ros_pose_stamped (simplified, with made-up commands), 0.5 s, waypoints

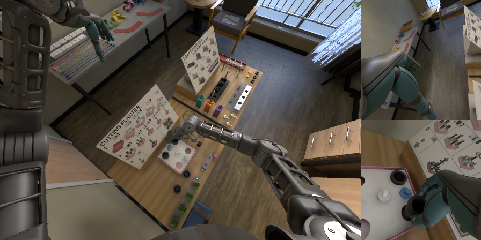R 425 -6 114, 0 -1 -100, -2 100 -1, 43, tips 15 17 124, 24 76 126, 6 74 125, -10 43 56. L 680 185 600, 0 0 -100, -98 18 0, 96, tips 15 12 123, 21 -106 124, 4 -106 125, -13 -107 122. Base. Head -10 66. Camera 219 -10 894, 40 -7 -91, -17 -99 0
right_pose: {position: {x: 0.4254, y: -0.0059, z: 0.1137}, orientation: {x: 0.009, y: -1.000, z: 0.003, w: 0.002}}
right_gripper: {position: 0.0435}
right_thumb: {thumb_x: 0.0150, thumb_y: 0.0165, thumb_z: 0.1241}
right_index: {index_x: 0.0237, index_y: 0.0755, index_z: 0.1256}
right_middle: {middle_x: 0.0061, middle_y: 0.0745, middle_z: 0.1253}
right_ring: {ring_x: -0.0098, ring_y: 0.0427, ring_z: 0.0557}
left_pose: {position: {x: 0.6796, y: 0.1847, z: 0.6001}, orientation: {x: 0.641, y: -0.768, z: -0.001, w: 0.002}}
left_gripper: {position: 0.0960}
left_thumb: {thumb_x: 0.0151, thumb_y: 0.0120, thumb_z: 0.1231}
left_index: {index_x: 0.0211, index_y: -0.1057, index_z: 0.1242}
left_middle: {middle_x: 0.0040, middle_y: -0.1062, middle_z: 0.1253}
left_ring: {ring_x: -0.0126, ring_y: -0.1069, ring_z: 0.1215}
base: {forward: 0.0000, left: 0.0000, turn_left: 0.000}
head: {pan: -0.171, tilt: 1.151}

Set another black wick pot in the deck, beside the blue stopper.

right_pose: {position: {x: 0.4254, y: -0.0070, z: 0.1077}, orientation: {x: 0.013, y: -1.000, z: 0.000, w: -0.001}}
right_gripper: {position: 0.0285}
right_thumb: {thumb_x: 0.0164, thumb_y: 0.0328, thumb_z: 0.1213}
right_index: {index_x: 0.0227, index_y: 0.0664, index_z: 0.1243}
right_middle: {middle_x: 0.0060, middle_y: 0.0654, middle_z: 0.1231}
right_ring: {ring_x: -0.0098, ring_y: 0.0427, ring_z: 0.0556}
left_pose: {position: {x: 0.6799, y: 0.1845, z: 0.6003}, orientation: {x: 0.641, y: -0.768, z: -0.001, w: 0.002}}
base: {forward: 0.0001, left: 0.0003, turn_left: 0.000}
head: {pan: -0.168, tilt: 1.150}
